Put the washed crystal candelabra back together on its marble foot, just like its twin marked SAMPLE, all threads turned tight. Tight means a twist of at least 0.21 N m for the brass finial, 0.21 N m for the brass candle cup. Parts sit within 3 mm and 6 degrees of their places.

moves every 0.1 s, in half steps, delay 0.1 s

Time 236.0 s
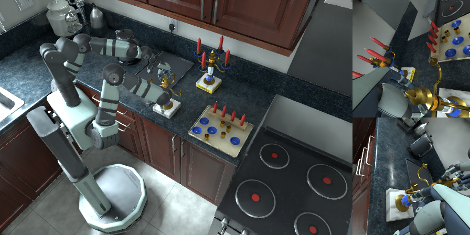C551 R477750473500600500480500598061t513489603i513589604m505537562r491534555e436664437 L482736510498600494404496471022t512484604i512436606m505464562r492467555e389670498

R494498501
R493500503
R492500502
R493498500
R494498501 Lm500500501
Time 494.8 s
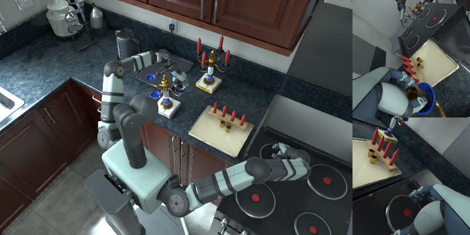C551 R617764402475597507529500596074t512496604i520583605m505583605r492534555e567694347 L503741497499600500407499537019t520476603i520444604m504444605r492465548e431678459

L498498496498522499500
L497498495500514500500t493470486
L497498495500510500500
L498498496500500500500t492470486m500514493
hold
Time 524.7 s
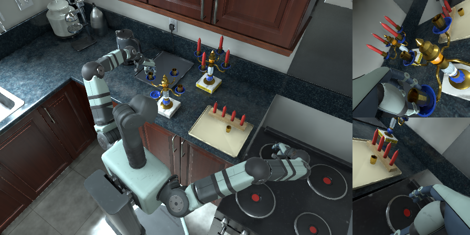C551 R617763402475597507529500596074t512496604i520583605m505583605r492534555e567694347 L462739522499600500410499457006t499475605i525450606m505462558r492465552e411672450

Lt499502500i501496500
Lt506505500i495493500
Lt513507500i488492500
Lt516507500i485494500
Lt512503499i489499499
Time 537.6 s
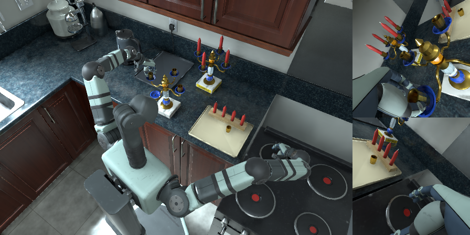C551 R617763402475597507529500596074t512496604i520583605m505583605r492534555e567694347 L462740522499600500410499457014t512479604i513444606m505462558r492465552e411672450

Lt495486498i504512497
Lt496485498i503512497
Lt498485498i502513497
Lt500485498
Lt495496500i503502500
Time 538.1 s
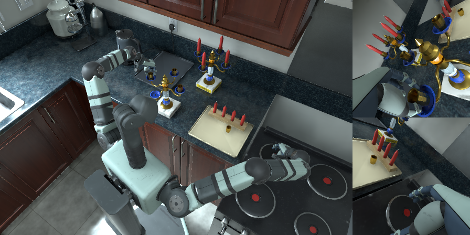C551 R617763402475597507529500596074t512496604i520583605m505583605r492534555e567694347 L462740522499600500410499457009t502477605i523448606m505462558r492465552e411672450

Lt494499500i504499500
Lt495500499i504497500
Lt500503500i501495500
Lt507506500i494493500
Lt514508500i487493500
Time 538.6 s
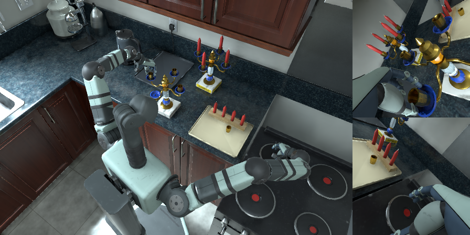C551 R617764402475597507529500596074t512496604i520583605m505583605r492534555e567694347 L462740523499600500410499457009t496476604i528446606m505462558r492465552e411672450

Lt516506500i486495500
Lt511501499i491500499
Lt505494499i496506499
Lt501489498i500511498
Lt500488498i501512498
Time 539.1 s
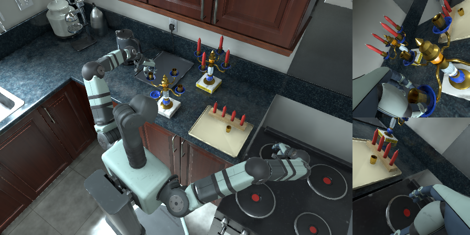C551 R617763402475597507529500596074t512496604i520583605m505583605r492534555e567694347 L462740522499600500410499457016t513481604i513442605m505462558r492465552e411672450

Lt498489498
Lt497490498i502511498
Lt496489498i503511498
Lt496488498i505512497
Lt495487498i505512497
Lt496486498i505513497
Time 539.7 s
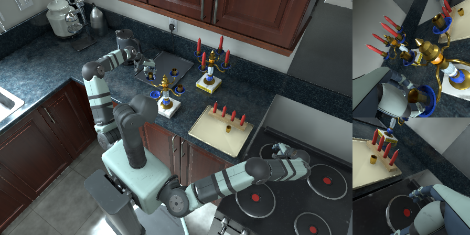C551 R617763402475597507529500596074t512496604i520583605m505583605r492534555e567694347 L462740522499600500410499457013t509480605i515444606m505462558r492465552e411672450

Lt497485498i503513497
L498500499t499485498i501513497
Lt501485498
Lt496498500i503500500
Lt495501500i504497500
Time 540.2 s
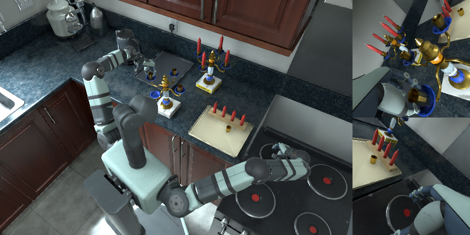C551 R617763402475597507529500596074t512496604i520583605m505583605r492534555e567694347 L461740522499600500410499457006t499475604i525450606m505462558r492465552e411672450

Lt497502500i503495500
Lt504505500i497493500
Lt512507500i490492500
Lt516507500i485493500
Lt513504499i488497500
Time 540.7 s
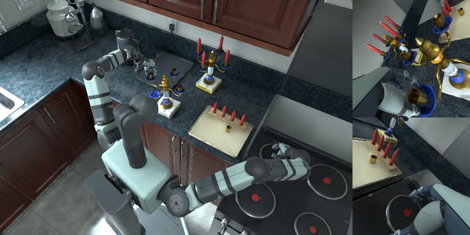C551 R617764402475597507529500596074t512496604i520583605m505583605r492534555e567694347 L462740523499600500410499457014t501479605i524443606m505462558r492465552e411672450

Lt507497499i494504500
Lt503491498i499510498
Lt501487498i501513498
Lt498489498i502511498
Li502511498
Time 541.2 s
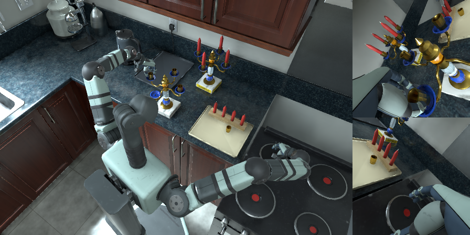C551 R617763402475597507529500596074t512496604i520583605m505583605r492534555e567694347 L462740522499600500410499457014t513479604i512443606m505462558r492465552e411672450

Lt497489498i503511497
Lt496489498i504512497
Lt495488498i505512497
Lt496486498i505512497
Lt497485498i503513497
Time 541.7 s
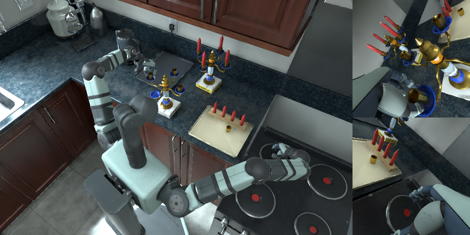C551 R617763402475597507529500596074t512496604i520583605m505583605r492534555e567694347 L462740522499600500410499457012t507479605i518445606m505462558r492465552e411672450

Lt498485498i501513497
Li499513497
Lt496497500i503502500
Lt496500500i505499500
Lt496501500i504497500
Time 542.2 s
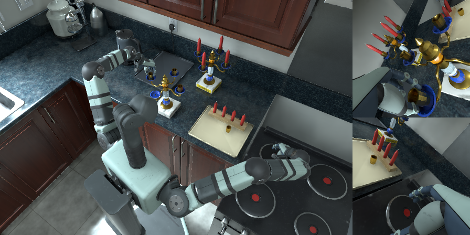C551 R617763402475597507529500596074t512496604i520583605m505583605r492534555e567694347 L462740522499600500410499457007t497475605i526449606m505462558r492465552e411672450

Lt501504500i499495500
Lt509507500i492492500
Lt515507500i486492500
Lt515506500i486495500
Lt510500499i492501499
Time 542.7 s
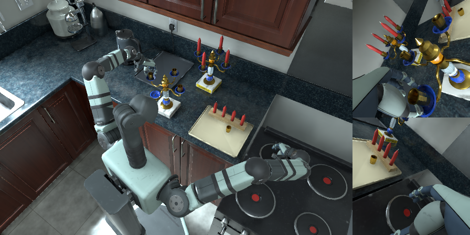C551 R617763402475597507529500596074t512496604i520583605m505583605r492534555e567694347 L462740522499600500410499457018t507482605i518440606m505462558r492465552e411672450

Lt505493499i498508499
Lt501488498i501513498
Lt498489498i502512498
hold
Lt497490498i502511497
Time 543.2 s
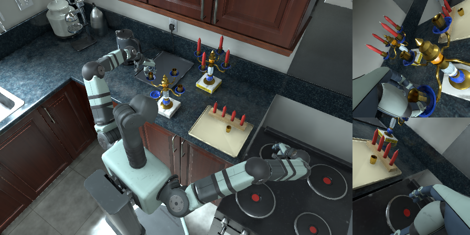C551 R617763402475597507529500596074t512496604i520583605m505583605r492534555e567694347 L462740522499600500410499457014t513479604i513443606m505462558r492465552e411672450

Lt496489498i503511497
Lt495488498i504512497
Lt495487498i505512497
Lt496486498i504513497
Lt497485498i502513497
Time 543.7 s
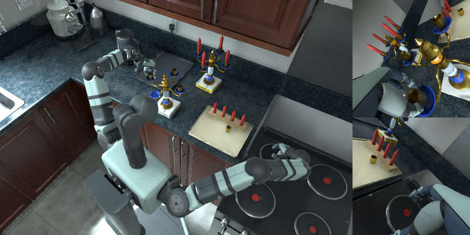C551 R617763402475597507529500596074t512496604i520583605m505583605r492534555e567694347 L462740522499600500410499457012t506478605i520446606m505462558r492465552e411672450

Lt499485498i500512497
Lt495496500i503502500
Lt495498500i504500500
Lt494500499i504498500
Lt498502499i501496499
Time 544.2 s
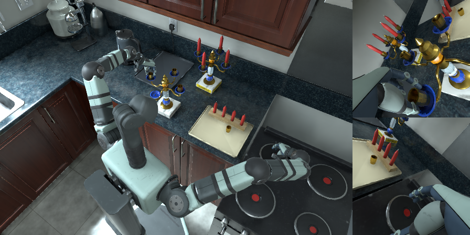C551 R617763402475597507529500596074t512496604i520583605m505583605r492534555e567694347 L462740522499600500410499457007t497476605i527449606m505462558r492465552e411672450

Lt505506500i495493500
Lt513508500i488492500
Lt516507500i485494500
Lt512502499i489498500
Lt507496499i496505499
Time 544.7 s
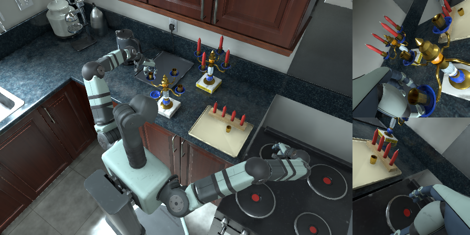C551 R617763402475597507529500596074t512496604i520583605m505583605r492534555e567694347 L462740522499600500410499457019t510483605i515440606m505462558r492465552e411672450

Lt502489499i500511499
Lt501488498i502513498
Lt498489498
Lt497490498
Lt497489498i503511497
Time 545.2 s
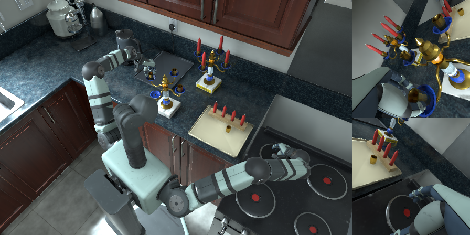C551 R617763402475597507529500596074t512496604i520583605m505583605r492534555e567694347 L462740522499600500410499457014t512479604i513443606m505462558r492465552e411672450

Lt496488498i504511497
Lt496487498i505512497
L498500499t496486498i504513497
Lt497485498i503513497
Li501513497
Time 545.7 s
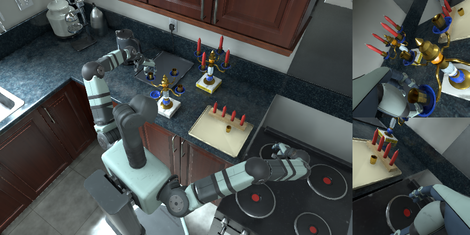C551 R617763402475597507529500596074t512496604i520583605m505583605r492534555e567694347 L462740522499600500410499457011t504478605i521446606m505462558r492465552e411672450

Lt501485498
Lt496497500i504501500
Lt495500500i505498500
Lt496501500i504496500
Lt502504500i498494500
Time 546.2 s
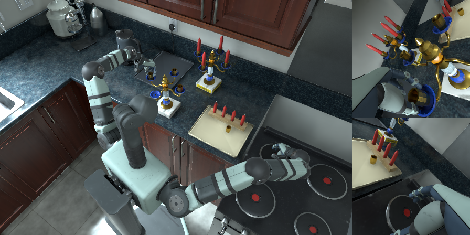C551 R617763402475597507529500596074t512496604i520583605m505583605r492534555e567694347 L462740522499600500410499457008t496476605i528449606m505462558r492465552e411672450

Lt510507500i490492500
Lt516507500i485493500
Lt514504499i487497500
Lt508499499i493502500
Lt504492499i499509499
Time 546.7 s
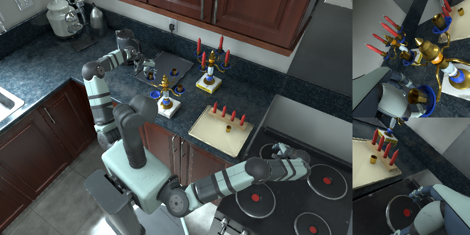C551 R617763402475597507529500596074t512496604i520583605m505583605r492534555e567694347 L462740522499600500410499457019t512482605i513440606m505462558r492465552e411672450

Lt501488498i501513498
Lt499489498i502512498
Lt498490498i502511497
Lt497489498i503511497
Lt496489498i504511497
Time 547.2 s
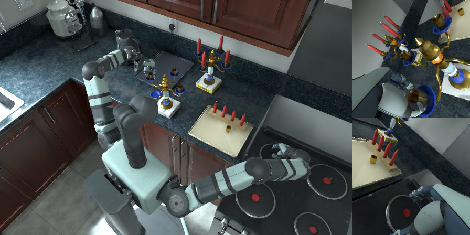C551 R617763402475597507529500596074t512496604i520583605m505583605r492534555e567694347 L462740522499600500410499457014t512480604i513444606m505462558r492465552e411672450

Lt495487498i504511497
Lt496486498i504512497
Lt497486498i503513497
Lt498485498i502513497
Li500513497
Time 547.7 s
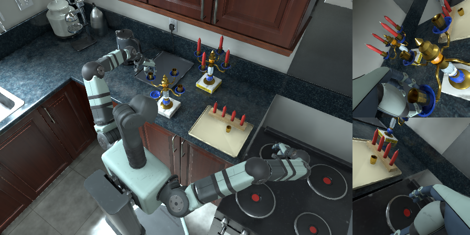C551 R617763402475597507529500596074t512496604i520583605m505583605r492534555e567694347 L462740522499600500410499457009t502477605i523448606m505462558r492465552e411672450

Lt496496500i503502500
Lt496499500i505499500
Lt496501500i504497500
Lt500503500i501496500
Lt507506500i493493500
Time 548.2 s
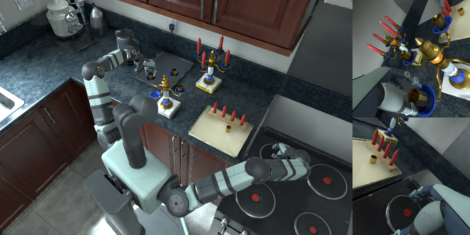C551 R617763402475597507529500596074t512496604i520583605m505583605r492534555e567694347 L462740523499600500410499457009t495476604i528447606m505462558r492465552e411672450

Lt514508500i487492500
Lt516506500i486494500
Lt511501499i491500499
Lt505494499i496507499
Lt502489498i500512498
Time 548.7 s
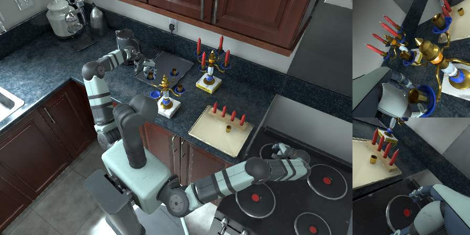C551 R617763402475597507529500596074t512496604i520583605m505583605r492534555e567694347 L462740522499600500410499457018t513482604i513440606m505462558r492465552e411672450

Lt501488498i501512498
Lt498490498
Lt497490498i502511498
Lt496489498i503511497
Lt496488498i505512497
Lt495487498i505512497
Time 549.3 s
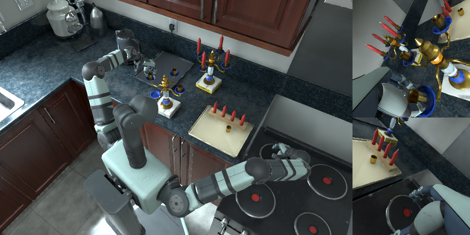C551 R617763402475597507529500596074t512496604i520583605m505583605r492534555e567694347 L462740522499600500410499457014t511480605i514444606m505462558r492465552e411672450

Lt495486498i504512497
Lt497485498i503513497
Lt498485498i501513497
Li499512497
Lt495498500i503500500
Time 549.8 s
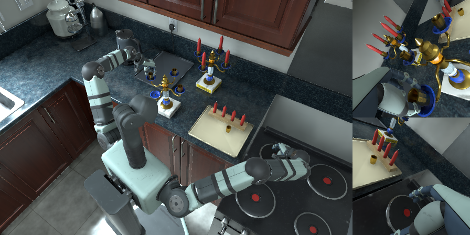C551 R617763402475597507529500596074t512496604i520583605m505583605r492534555e567694347 L462740522499600500410499457007t501476605i524449606m505462558r492465552e411672450

Lt494500500i504497500
Lt497502500i503496500
L498500499t503505500i497493500
Lt512508500i490492500
Lt516507500i485493500
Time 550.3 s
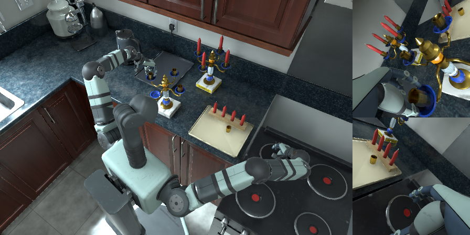C551 R617764402475597507529500596074t512496604i520583605m505583605r492534555e567694347 L462740523499600500410499457012t498478605i526444606m505462558r492465552e411672450

Lt513503499i488498500
Lt507497499i494504500
Lt503490498i500510498
Lt501488498i501513498
Lt498489498i501511498
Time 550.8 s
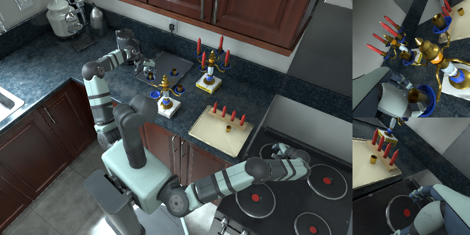C551 R617763402475597507529500596074t512496604i520583605m505583605r492534555e567694347 L462740522499600500410499457014t513480604i512443606m505462558r492465552e411672450

Li502511498
Lt497489498i503511497
Lt496488498i504511497
Lt496487498i505512497
Lt496486498i505512497
Lt497485498i504513497
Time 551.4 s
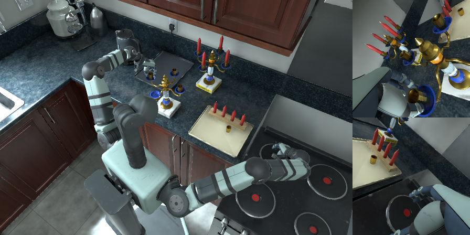C551 R617763402475597507529500596074t512496604i520583605m505583605r492534555e567694347 L462740522499600500410499457013t507479605i518445606m505462558r492465552e411672450

Lt498485498i501513497
Lt500486498i499512497
Lt496497500i503501500
Lt495500500i504498500
Lt496501500i504497500
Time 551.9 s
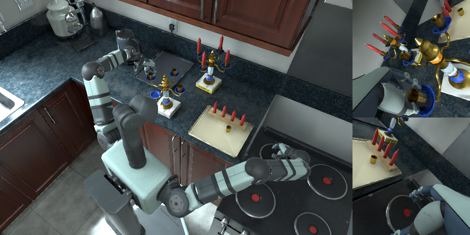C551 R617763402475597507529500596074t512496604i520583605m505583605r492534555e567694347 L462740522499600500410499457007t498475605i526449606m505462558r492465552e411672450

Lt501504500i500495500
Lt509507500i493493500
Lt515507500i486492500
Lt515506499i486495500
Lt510500499i492501499
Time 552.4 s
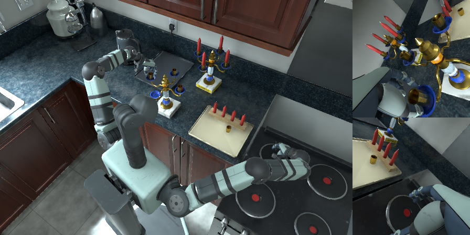C551 R617763402475597507529500596074t512496604i520583605m505583605r492534555e567694347 L462740522499600500410499457018t507482605i518440606m505462558r492465552e411672450

Lt504493499i497508499
Lt501488498i500512498
Lt498489498i501512498
hold
Lt497490498i503511497
Lt496489498i504511497
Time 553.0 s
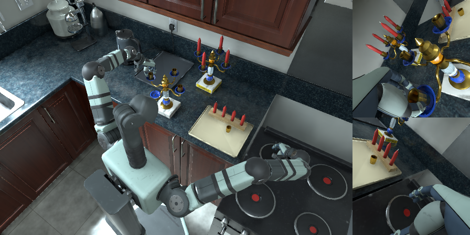C551 R617763402475597507529500596074t512496604i520583605m505583605r492534555e567694347 L462740522499600500410499457014t512480604i512444606m505462558r492465552e411672450

Lt496488498i505512497
Lt496487498i505512497
Lt497486498i504513497
Lt498485498i502513497
Lt499485499i500513497
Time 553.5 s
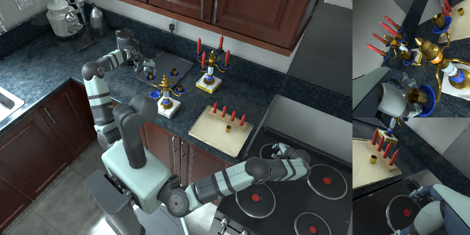C551 R617763402475597507529500596074t512496604i520583605m505583605r492534555e567694347 L461740522499600500410499457010t503477604i522447606m505462558r492465552e411672450

Lt496496500i503503500
Lt496498500i504499500
Lt496501500i504497500
Lt499502500i501496500
Lt505506500i495493500
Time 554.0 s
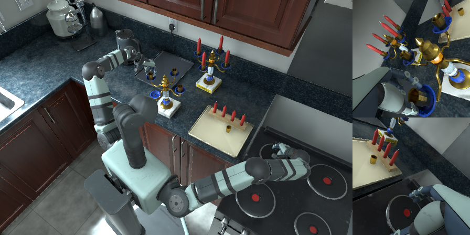C551 R617763402475597507529500596074t512496604i520583605m505583605r492534555e567694347 L462740522499600500410499457008t496476605i529448606m505462558r492465552e411672450

Lt513508500i488492500
Lt516507500i485494500
Lt512502499i489499500
Lt506495499i495505499
Lt502489498i500511498
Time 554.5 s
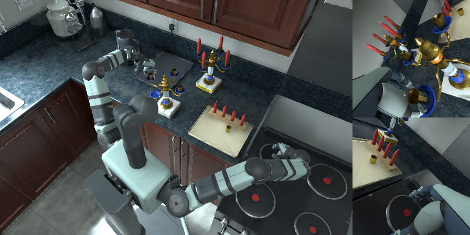C551 R617763402475597507529500596074t512496604i520583605m505583605r492534555e567694347 L462740522499600500410499457019t513483605i513440606m505462558r492465552e411672450

Lt501488498i502513498
Lt498490498
Lt497490498
Lt496489498i503511497
Lt496488498i504512497
Lt495487498i504512497
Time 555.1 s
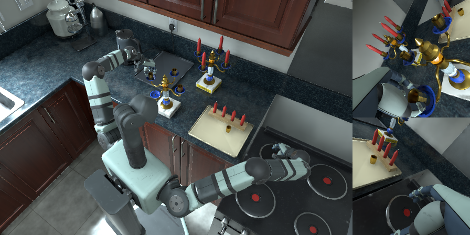C551 R617763402475597507529500596074t512496604i520583605m505583605r492534555e567694347 L462740522499600500410499457013t511479604i515444606m505462558r492465552e411672450

Lt496486498i504513497
Lt496485498i503513497
Lt498485498i502513497
Lt500485498i499512497
Lt495497500i503501500
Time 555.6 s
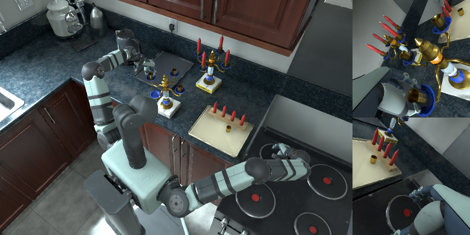C551 R617763402475597507529500596074t512496604i520583605m505583605r492534555e567694347 L461740522499600500410499457007t501476605i524449606m505462558r492465552e411672450

Lt494500500i504498500
Lt496501499i504497499
Lt502504500i498494500
Lt510507500i491492500
Lt516508500i485492500
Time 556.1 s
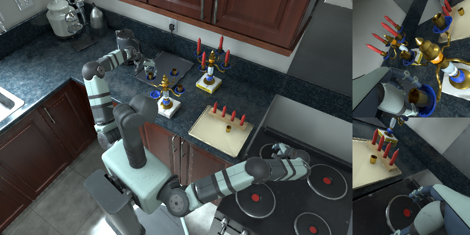C551 R617764402475597507529500596074t512496604i520583605m505583605r492534555e567694347 L462740523499600500410499457011t497477605i527445606m505462558r492465552e411672450

Lt514504500i487496500
Lt509499499i493502500
Lt504492499i499509499
Lt501488498i501513498
Lt498489498i502512498
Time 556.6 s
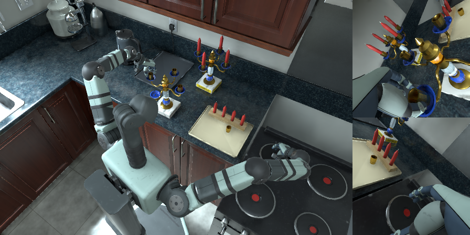C551 R617763402475597507529500596074t512496604i520583605m505583605r492534555e567694347 L462740522499600500410499457015t513480604i513443606m505462558r492465552e411672450

hold
Lt497489498i503511497
Lt496489498i503511497
Lt495487498i504512497
Lt496486498i504512497
Lt497485498i504513497
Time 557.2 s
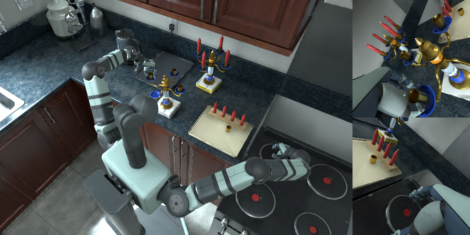C551 R617763402475597507529500596074t512496604i520583605m505583605r492534555e567694347 L462740522499600500410499457013t508479605i517444606m505462558r492465552e411672450

Lt498485498i502513497
Lt500485498i500512497
Lt496496500i503502500
Lt495499500i504499500
Lt495501499i504497500
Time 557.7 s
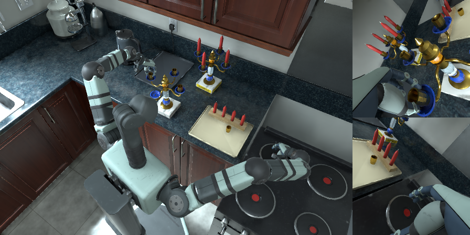C551 R617763402475597507529500596074t512496604i520583605m505583605r492534555e567694347 L461740522499600500410499457006t499475605i525450606m505462558r492465552e411672450

Lt499503499i500495499
Lt507506500i494492500
Lt514508500i487492500
Lt516506500i486494500
Lt511501500i490500500
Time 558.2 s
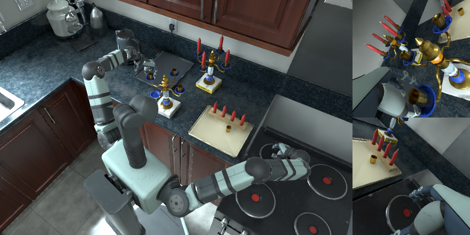C551 R617764402475597507529500596074t512496604i520583605m505583605r492534555e567694347 L462740523499600500410499457016t503480605i522441606m505462558r492465552e411672450

Lt505494499i496507499
L498500499t502489498i500512498
Lt501488498i502512498
Lt498490498i502511498
Lt497490498
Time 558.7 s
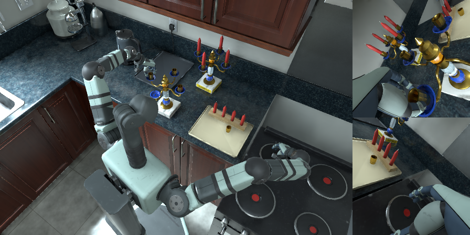C551 R617763402475597507529500596074t512496604i520583605m505583605r492534555e567694347 L462740523499600500410499457014t513479604i513443606m505462558r492465552e411672450

Lt496489498i503511497
Lt496488498i505512497
Lt495487498i505512497
Lt496486498i504513497
Lt497485498i502513497
